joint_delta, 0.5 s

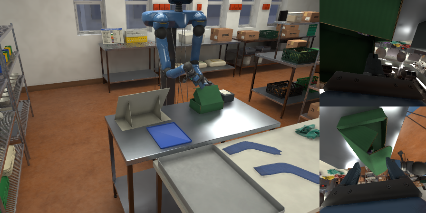R joints -3 14 106 37 -110 -68, 509 -68 216, 5 57 -82, -100 5 -3, 74. L joints -23 -19 103 -65 -24 73, 504 124 129, 96 -1 -26, 0 100 -5, 2. Torso joints 828. Base. Camera 2038 -1324 927, -79 45 -42, 49 87 2

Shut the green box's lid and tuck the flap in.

R427568335535507600500 L501502499519497483498 B500500500
